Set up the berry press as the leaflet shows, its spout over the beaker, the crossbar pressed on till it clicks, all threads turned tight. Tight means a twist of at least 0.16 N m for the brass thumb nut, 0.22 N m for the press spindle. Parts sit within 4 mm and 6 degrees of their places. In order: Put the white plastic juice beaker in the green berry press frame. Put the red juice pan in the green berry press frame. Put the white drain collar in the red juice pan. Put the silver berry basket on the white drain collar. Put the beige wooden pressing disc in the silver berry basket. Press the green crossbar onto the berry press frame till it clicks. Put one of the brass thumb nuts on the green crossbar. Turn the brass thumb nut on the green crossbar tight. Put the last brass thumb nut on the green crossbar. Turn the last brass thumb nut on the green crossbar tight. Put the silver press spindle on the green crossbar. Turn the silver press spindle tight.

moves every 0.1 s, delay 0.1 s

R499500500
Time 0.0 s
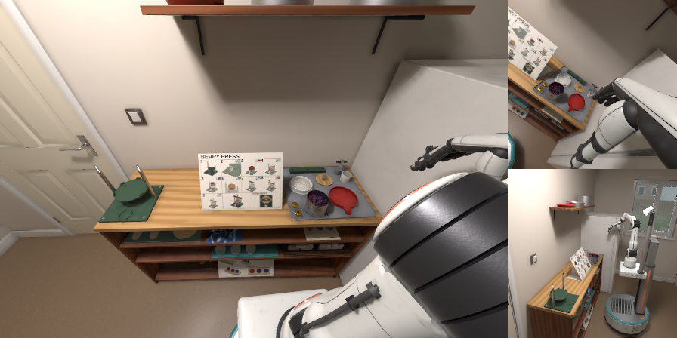C541 R627585335500600500491500600136t521485675i530648677m506649678r482650673l460647646e539533265

hold
Ri501500500m501500500r500485502l500497502
Ri503500500m502500500r501441491l502469509
Ri503500500m503500500r502416458l509424494
Rr503430424l510414454
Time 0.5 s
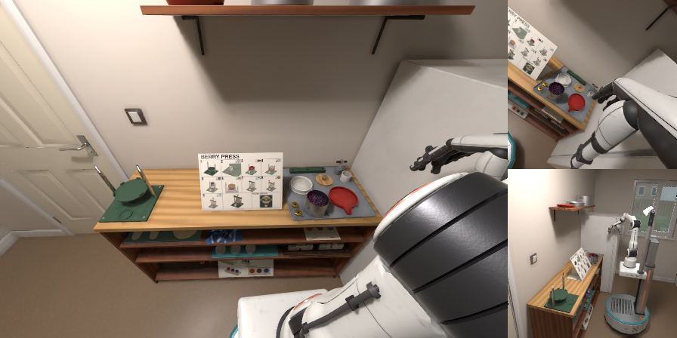C541 R627585335500600500491500600136t521485675i533648677m508649678r484573646l466588650e539533265

Rr502469435l506446436
Rr501494471l501486452
Ri501500500r501500497l500501478
Ri501498501r501500496l501501493
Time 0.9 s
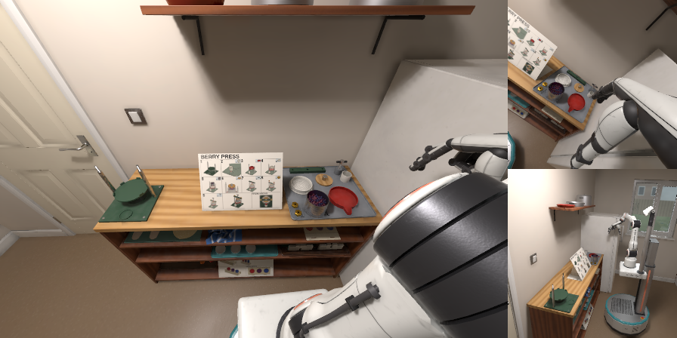C541 R627585335500600500491500600136t521484675i533648677m509649678r485556600l469555589e539533265

R500502504t500506501i500491501m500494500l501501495
R499505511t500511502i500486501m500488500
R499511520500502500500t500512501i500488500m500488500
R499517528500505500500t500513500i500490499m500488500
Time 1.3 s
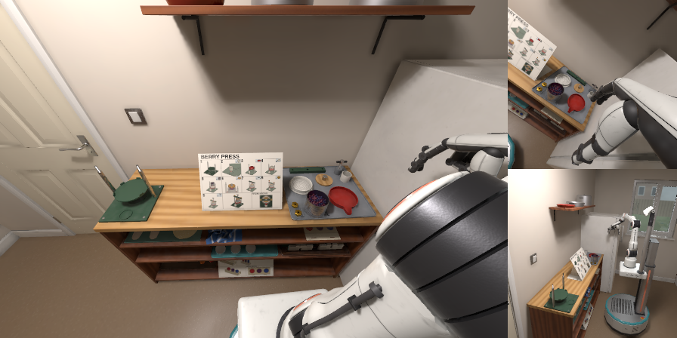C541 R627588340500600500492500600120t521495677i534634678m509638678r486557594l470556585e541533266

R499522536501507500500t500510500i500489500m500488500
R499525541501510499500t500511500i500488500m500488500
R498526543501512499500t500512500i500487500m500488500
R498525543501512498500t500511500i500495500m500488500
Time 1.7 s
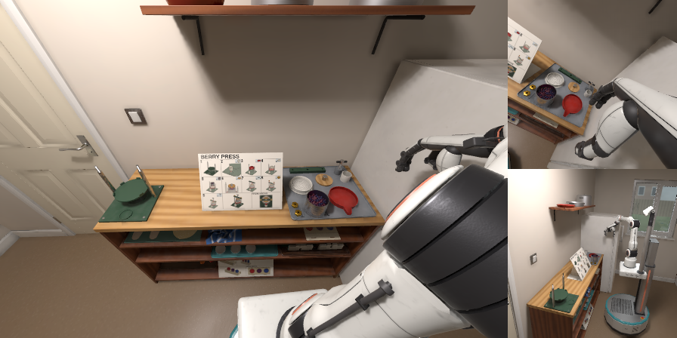C541 R627600359499600498509502600087t522511677i533618678m509621678r486557594l470556585e543534269

R499526543502512498500t500510500i500495500m500495500
R499526543502513498500t500503500m500495500
R499525543502513498500t500503500
R499525543502512498500t500502500i500498500r500500499
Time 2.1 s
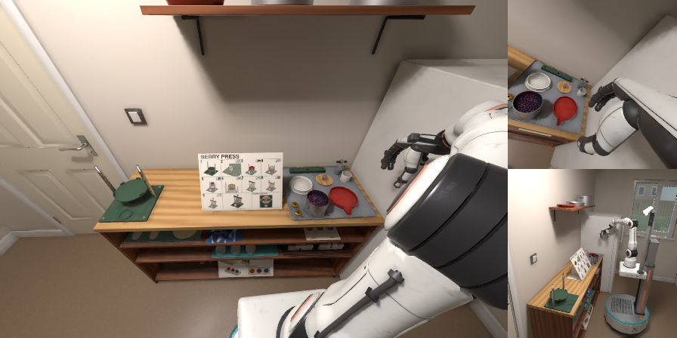C541 R627611376499600498525502597077t522517677i533615678m509615678r486557594l470556585e547535275

R500526543502512498500t500511499i500494500m500494499r500501496l500500497
R501526544503513499500t500502500i500498500m500498500r499500500l501500500
R503526543503513499500t500498500i500501500m500501500l500500501
R504527543502512498500r500500502
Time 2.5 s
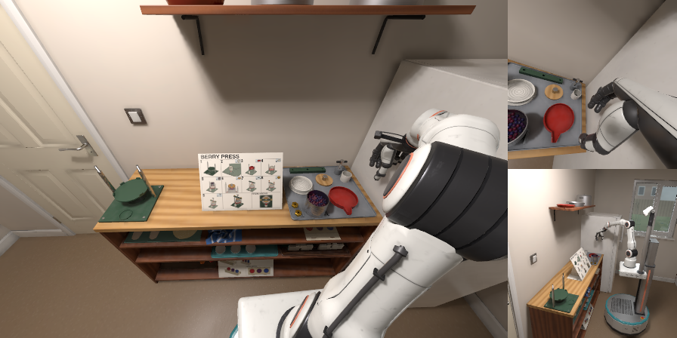C541 R628623395499600499544501590070t521521677i533612678m509613678r486557593l470556584e554538286

R505527542501512498500i500502500
R505528542502512498500
R507528542502512498500
R508527541502513498500
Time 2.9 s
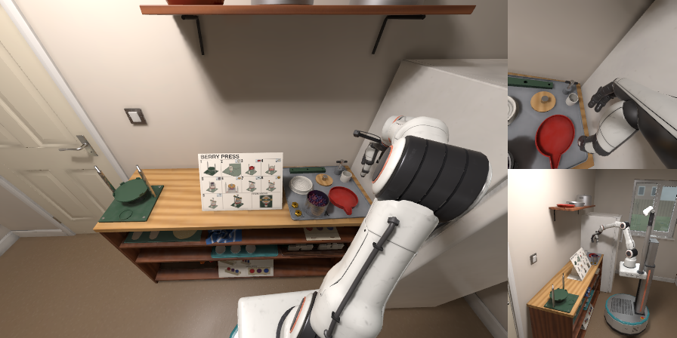C541 R630635413500600499559501581074t521519677i533614678m509614678r486557594l469556585e560545301

R509528541501513499500
R509528540501512499500
R510529540501510498500
R510528540502506498500
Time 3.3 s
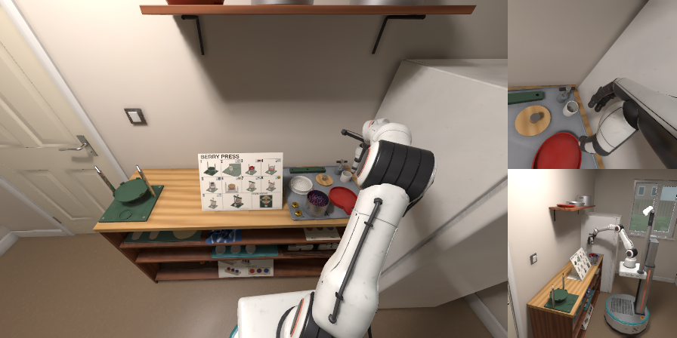C541 R634649431499600499572502569074t521519677i533614678m509614678r486557594l469556585e565559318

R510526538502503498500
R509524534
R507520526
R504516515
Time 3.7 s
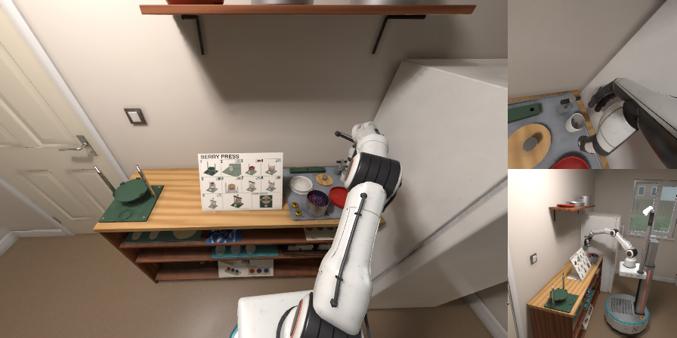C541 R638661447500600499574501567074t521519677i533614678m509614678r486557594l469556585e570576330

R502509507
R501503502
hold
hold
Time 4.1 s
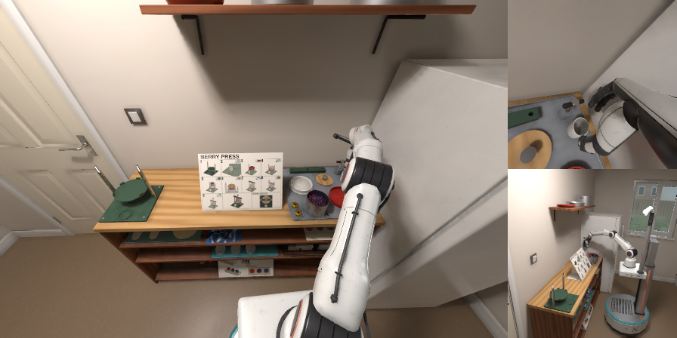C541 R639663448501600500574500567074t521519677i533614678m509614678r486557594l469556585e570579332

hold
hold
R499498498
R499497498
hold
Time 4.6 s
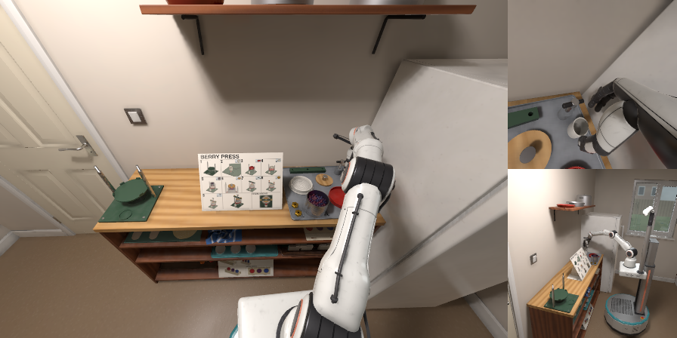C541 R639662448501600500574499567074t521519677i533614678m509614678r486557594l469556585e570578332

hold
hold
R500505498
R501513497500501500500
R501521497
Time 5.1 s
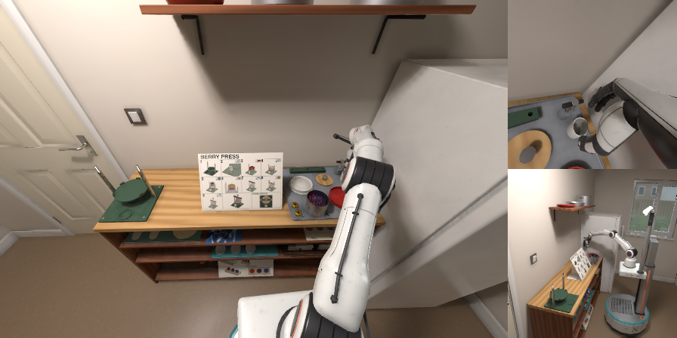C541 R639664448501600500574499567074t521519677i533614678m509614678r486557594l469556585e571579332

R501524499
R500524499500500500500
R499521499t500503500i500497500m500497500
R499516498t500506500i500495500m500495500
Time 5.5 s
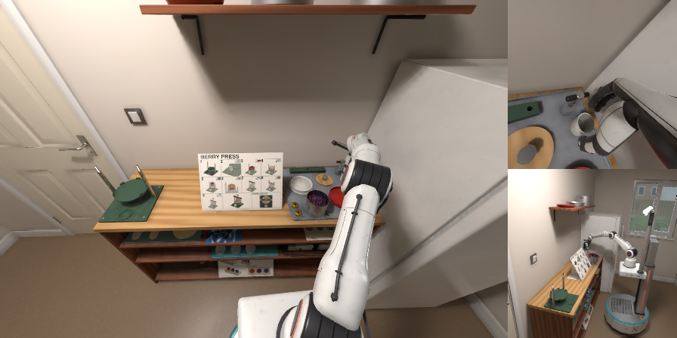C541 R640675448500600500575500566074t521519677i533614678m509614678r486557594l469556585e572583334

R499511499i500495500
R499504499t500505500i500495500m500495500
Rt500504500i500496500m500496500
Ri500498500m500498500r500500499l501500499
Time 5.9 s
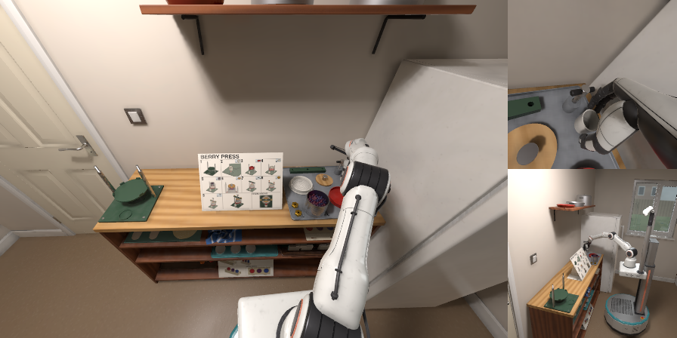C541 R639679447500600500575500566061t522525677i533608678m509608678r486557594l469556585e572584334

Rt500501500i500498500m500499500r499500500l501500500
Rt500504500i500495500m500495500
Rt500504500
Rt500505500i500495500m500495500
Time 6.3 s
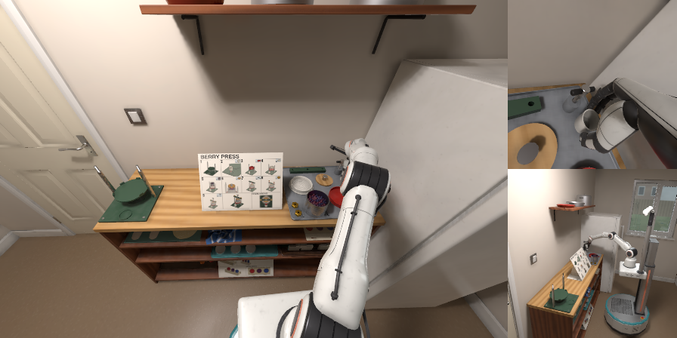C541 R639679448501600500575500566051t522530677i533602678m509602678r485557594l470556585e572584334

Rt500504500i500496500m500495500
Rt500504500i500499500
Rt500505499i500497499m500499499r501500499l500500499
Rt500512497i499494498m500497498r501500496l500500496
Rt501517496i499491498m500494498l501500496
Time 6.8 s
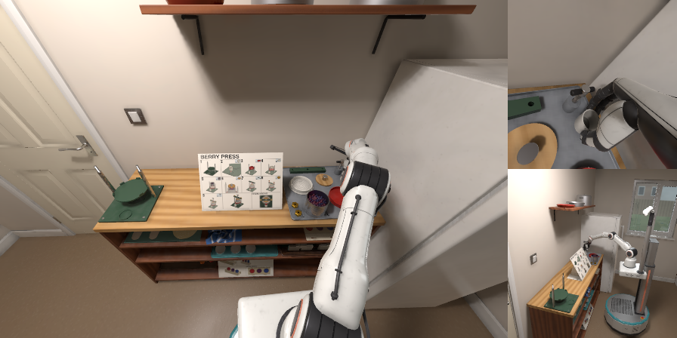C541 R639679448501600500575500566047t522532677i534601678m509600677r486557593l470556584e572584334

Rr500500496l501501496
Ri499490498m500492498r500500496l501501496
Rr500500496
Rt501516497r499501496l500501497
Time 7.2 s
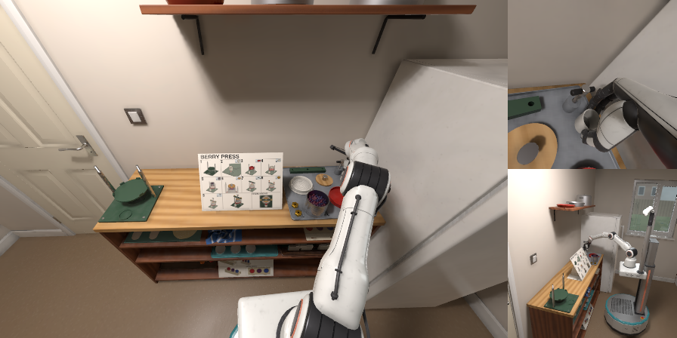C541 R639679448501600500575500566045t522533676i534600678m509599677r486557587l470557578e572584334

R499497499m500493498r499501496l500501497
R499490499
R499481499r500501496l500501497
R494470496
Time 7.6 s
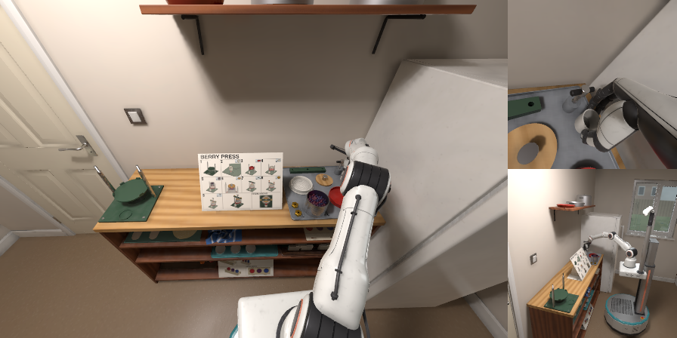C541 R639676447501600500575499566045t521533676i534600678m509599677r486558583l469558575e572582333

R486464492
R474464486t502516497r500502498l500501499
R464470480
R459473477
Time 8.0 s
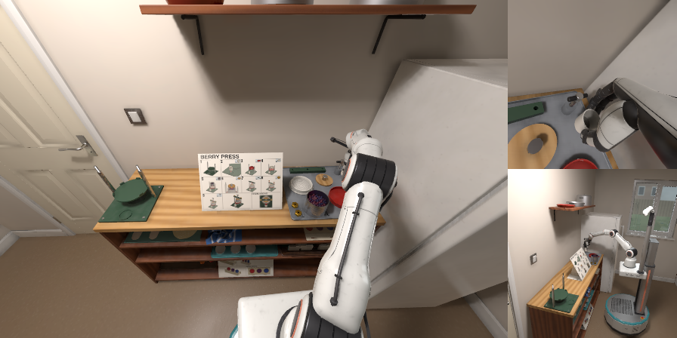C541 R631663443501600501575499566045t522533676i534600678m509599677r486559580l469559573e565567326

R459475477r499502499
R458477477
R456478476
R455482476
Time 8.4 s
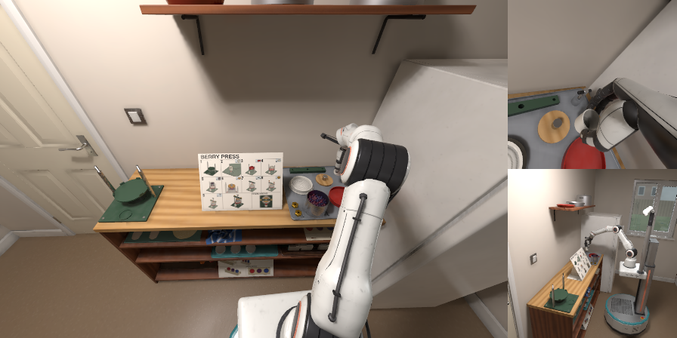C541 R614652434501600501575498566045t522533676i534600678m509599677r485561579l469560573e554552315

R455485476
R455489475
R454491474
R454494475
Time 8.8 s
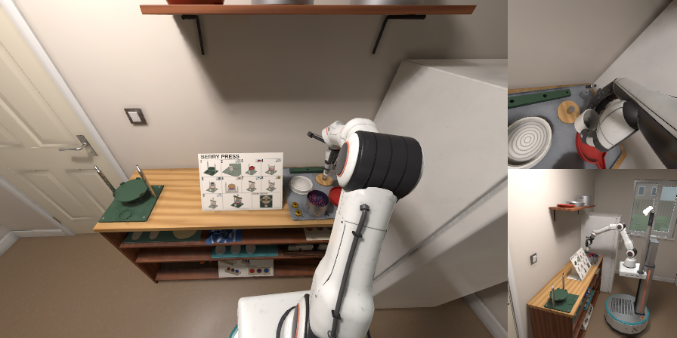C541 R592646422502600501575498566045t522533676i534600678m509599677r485561579l469560573e545543303

R453496475
R453498475
R453499474
R453500474
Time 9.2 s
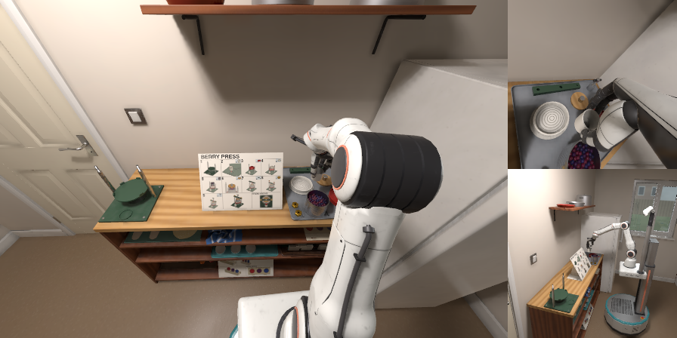C541 R571645412502600501575498566045t522533676i534600678m509599677r485561579l469560573e538538292

R454501474
R454503475
R454504475
R454504475
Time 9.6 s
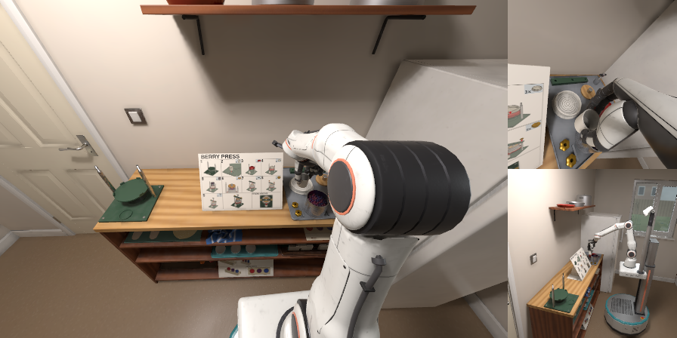C541 R554645402502600501575498566045t522533676i534600678m509599677r485561579l469560573e534535282

R454504475
R454505476
R454506476
R454505477
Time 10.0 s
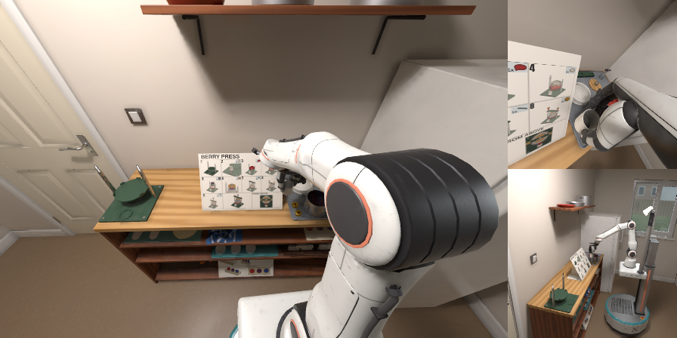C541 R533647392502600501575498566045t522533676i534600678m509599677r485561579l469560573e532534276

R454505477
R453505477
R453505478
R453505478
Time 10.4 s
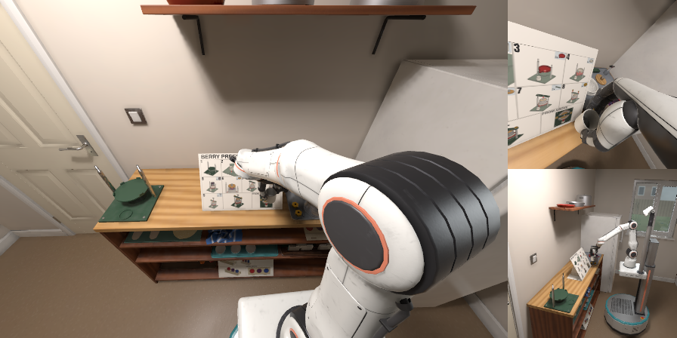C541 R510650381502600501575498566045t522533676i534600678m509599677r485561579l469560573e529534275

R452505478
R452505481
R451505483
R452505485
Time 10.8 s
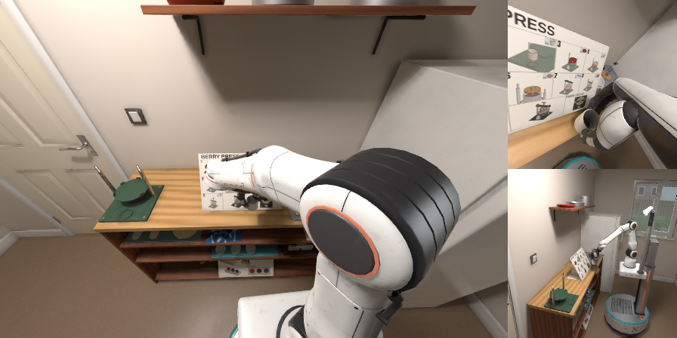C541 R491651373502600501575498566045t522533676i534600678m509599677r485561579l469560573e523535278

R455505488
R462505491
R471504493
R484502496
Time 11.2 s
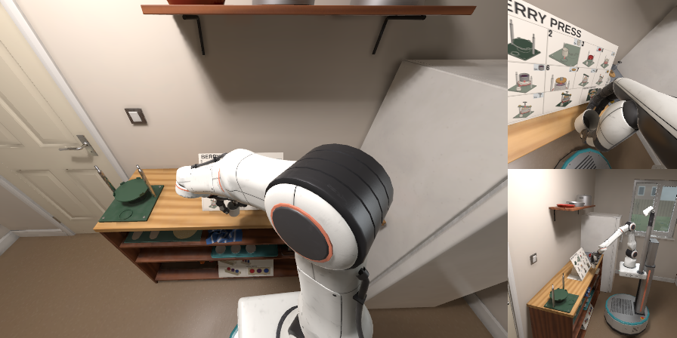C541 R473654368502600501575498566045t522533676i534600678m509599677r485561579l469560573e515537282

R496500498
hold
hold
hold
